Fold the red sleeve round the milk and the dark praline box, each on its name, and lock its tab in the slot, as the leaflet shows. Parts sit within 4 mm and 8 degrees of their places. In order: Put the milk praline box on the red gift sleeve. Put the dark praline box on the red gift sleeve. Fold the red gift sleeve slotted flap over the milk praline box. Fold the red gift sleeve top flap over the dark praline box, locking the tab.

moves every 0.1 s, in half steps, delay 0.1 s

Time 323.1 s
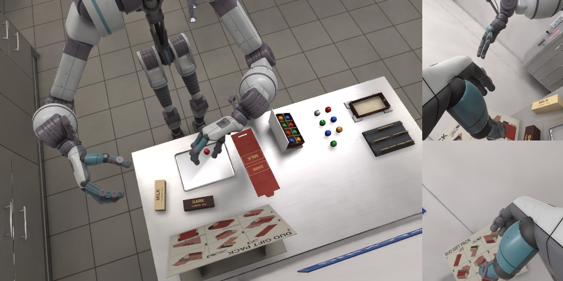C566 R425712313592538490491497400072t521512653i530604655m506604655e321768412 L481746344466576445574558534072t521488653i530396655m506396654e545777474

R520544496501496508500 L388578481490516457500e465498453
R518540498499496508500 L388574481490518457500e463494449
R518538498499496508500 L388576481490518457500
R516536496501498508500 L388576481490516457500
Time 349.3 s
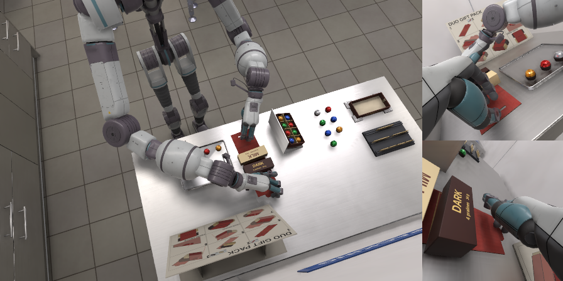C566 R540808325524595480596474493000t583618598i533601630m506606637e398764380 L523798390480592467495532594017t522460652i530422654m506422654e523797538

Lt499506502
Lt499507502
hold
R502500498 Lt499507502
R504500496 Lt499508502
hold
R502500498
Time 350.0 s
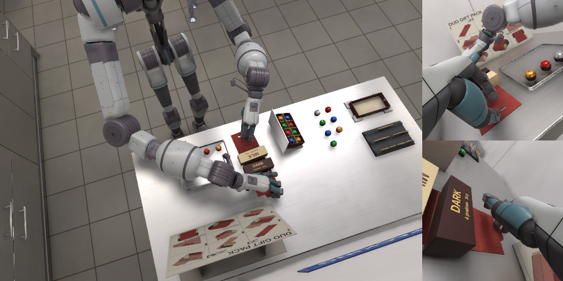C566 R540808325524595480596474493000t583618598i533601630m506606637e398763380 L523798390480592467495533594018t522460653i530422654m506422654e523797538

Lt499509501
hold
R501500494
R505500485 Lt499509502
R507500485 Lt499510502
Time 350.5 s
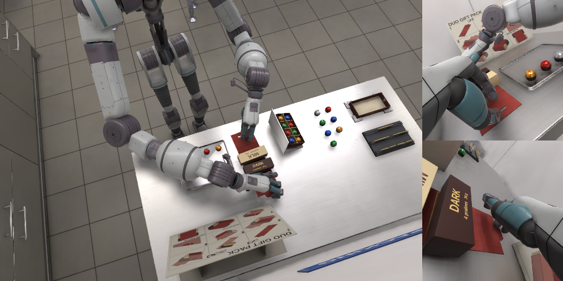C566 R540808324524595480596474493000t583618598i533601630m506606637e399763380 L523798390480592467495533594019t522461653i530422654m506422654e523797538

R505504491
R500508500
R499504506 Lt498510502
R497504508
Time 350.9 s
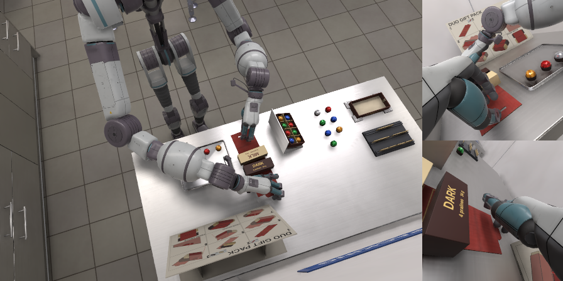C566 R541809323524595480596474493000t583618598i533601630m506606637e400763380 L523798390480592467495533594019t522461653i530422654m506422654e523797537

R497502508
R497502506
Lt499511502
Rm501499500
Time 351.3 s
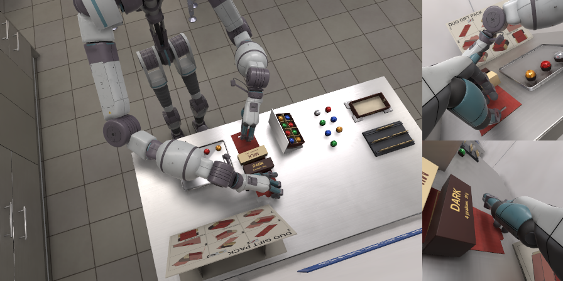C566 R540809324525595480596474493000t583618598i533601630m506606637e399764380 L523798390480592467495533594019t521461653i530422654m506422654e523797537

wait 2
R500502502498500502500i499499500 L500516500
R500502504494500503500m501498500 L500520500t498512502
R500502504486500503500
R501500506480498502500i500499500 L500520498
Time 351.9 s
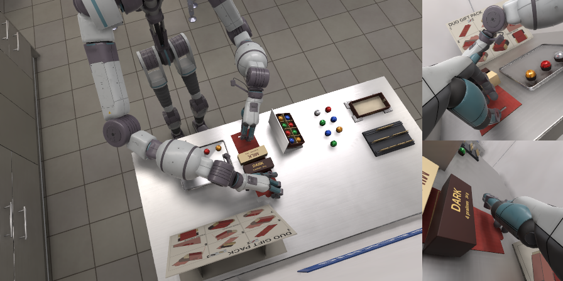C566 R540809324524595479596474493000t583618598i533601630m506607638e398764380 L523798390480592467495533594019t522461653i530422654m506422654e523797538

R501498506474498504500
R503498506474498504500m502497499
R502496502m502496499 Lt498514502
R504496498500498500500i501499500 Lt498514503
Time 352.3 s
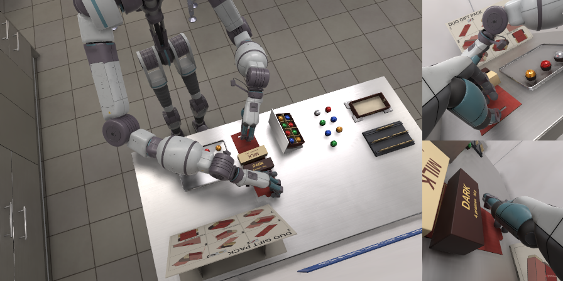C566 R540808324522591464597475496000t583618598i533601630m506607638e397766382 L523798390480592467495532594019t522461653i530422654m506422654e523797538

R505496491514498499500m502496498
R507500487520498498500m501496498 Lt497515503
R505506487524498496500i500501500
R503510492522500496500m499501500
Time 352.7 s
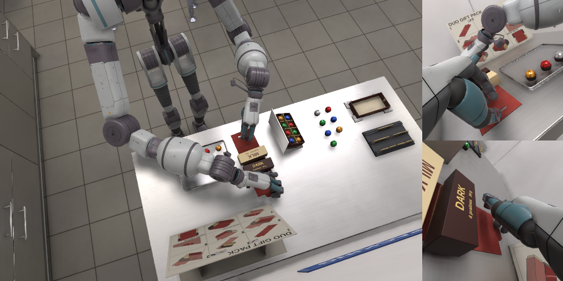C566 R540807323522593470597475495000t583618598i533600630m508603637e398764380 L523798390480592467495533594018t522461653i530422654m506422654e523797537

R500508500514500499500m499502501 Lt497516502
R499504506m499502501
R497502508
R499502506498500500500 Lt497516502
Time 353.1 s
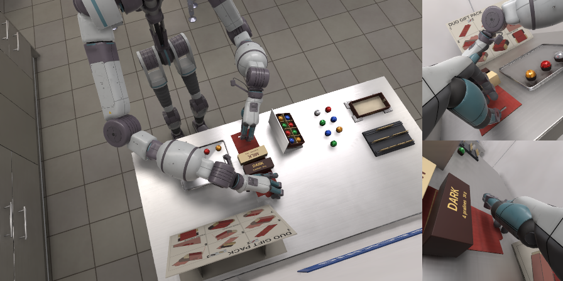C566 R540809324524595480596474493000t583618598i533601629m507604637e399763380 L523798390480592467495533594019t522461653i530422654m506422654e523797537

R501500506490500501500
R501500506478500502500 Lt497516502
R503498506472500505500 Lt497516502
R503496506472498505500i500499501
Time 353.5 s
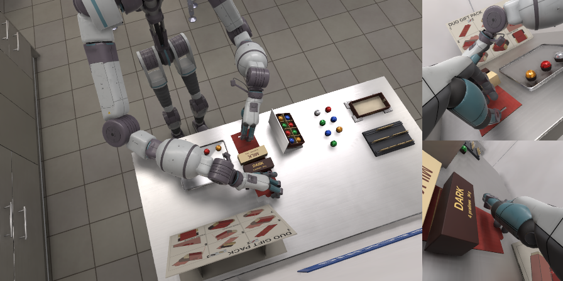C566 R540808324523593473596474494000t583618598i533601629m506606638e397764381 L523798390480592467495533594019t521462653i530422654m506422654e523797537

R501496506478498504500
R499496508486498501500m501498499 Lt497517502
R499494508500498500500m502498498e491494495
R499492510512498499500m502497498
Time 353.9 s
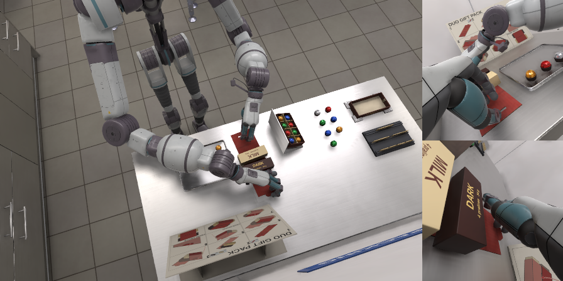C566 R540807324521589459597476498000t583618598i533600630m506607638e396767383 L523798390480592467495533594019t522462653i530422654m506422654e523797537

R499494510518498498500i500500499
R497500510518498498500
R497498508516500498500m499501501 Lt497517502
R497502508516500498500
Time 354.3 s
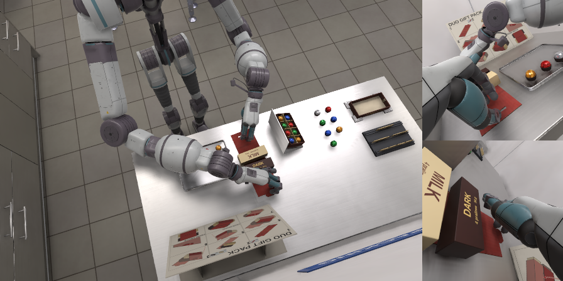C566 R539806327523592469597475496000t583618598i533600630m508604636e395765381 L523798390480592467495533594019t522462653i530422654m506422654e523797537

R499510508516500498500
R499516506514500499500
R500514504510500499500
R504506502
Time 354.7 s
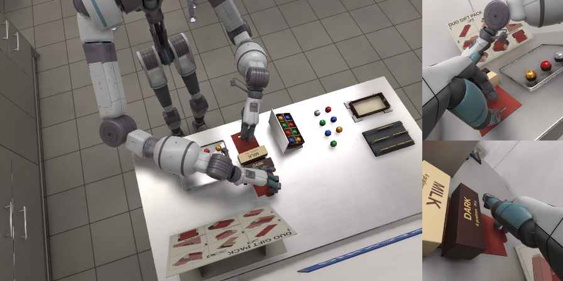C566 R538807330524595479596474493000t583618598i533600629m507605637e395764381 L523798390480592467495533594020t521462653i530422654m506422654e523797537

R517500504504500500500
R529498509508500499500
R535498507512500499500 Lt497516502
R534498501512500499500
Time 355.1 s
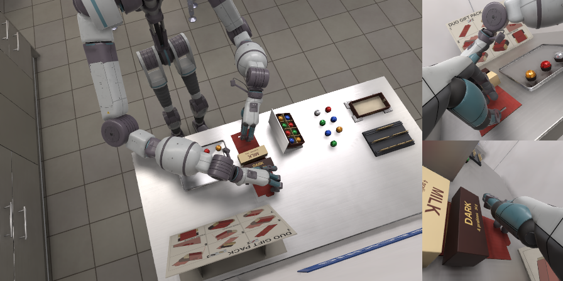C566 R541807331524595483596474492000t583618598i533600629m507605637e397764381 L523798390480592467495533594020t521462653i530422654m506422654e523797537

R527498489510500499500
R516500480506500499500
R508506481
R503512488
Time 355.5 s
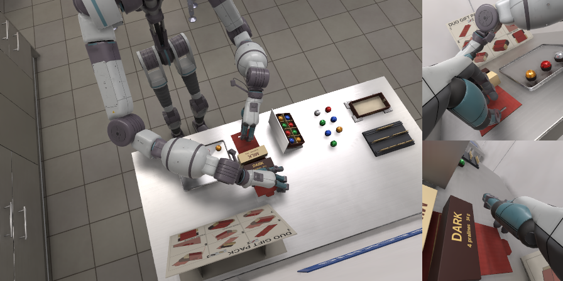C566 R546807330525596490596474490000t583618598i533600629m507605637e404762380 L523798390480592467495533594020t521462653i530422654m506422654e523797537

R500512496
R496510502
R497506506 Lt497516502
R497504508
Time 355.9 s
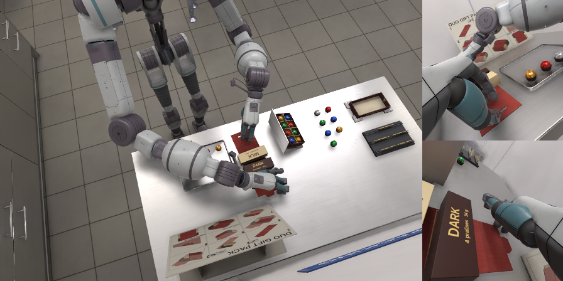C566 R546808329525596490596474490000t583618598i533600629m507605637e404762380 L523798390480592467495533594020t521462653i530422654m506422654e523797537

R499504508 Lt497515502
R499504506
R500502504502500500500
hold
